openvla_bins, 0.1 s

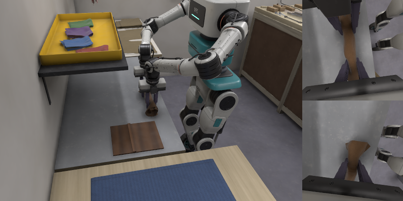R -26 -37 1361, 2 89 46, 98 -11 17, 34. L 0 31 1262, -4 75 66, 98 -11 18, 27. Base. Camera 756, 1 -83 -56

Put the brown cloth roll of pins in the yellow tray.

128 124 126 128 128 128 58 128 125 126 128 128 128 42 128 128 128
